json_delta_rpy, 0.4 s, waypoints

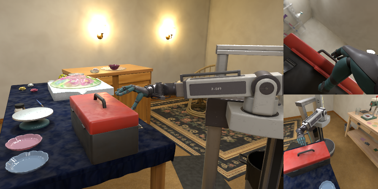R 196 -622 164, 64 -49 -59, 47 -35 81, 93, tips 15 -10 122, 21 103 119, 4 105 123, -13 106 120, -28 101 99. Camera 1121 -271 467, -93 -27 -26, -28 96 1

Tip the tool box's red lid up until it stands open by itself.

{"arm": {"position": {"x": 30.4, "y": -6.3, "z": 1.4}, "rotation": {"roll": -3.1, "pitch": -4.5, "yaw": 1.8}, "thumb": {"thumb_x": 0.1, "thumb_y": 0.0, "thumb_z": 0.0}, "index": {"index_x": -0.1, "index_y": -0.2, "index_z": 0.6}, "middle": {"middle_x": 0.1, "middle_y": 0.5, "middle_z": 0.0}, "ring": {"ring_x": 0.1, "ring_y": 0.0, "ring_z": 0.1}, "little": {"little_x": 0.1, "little_y": -0.6, "little_z": 0.2}}}
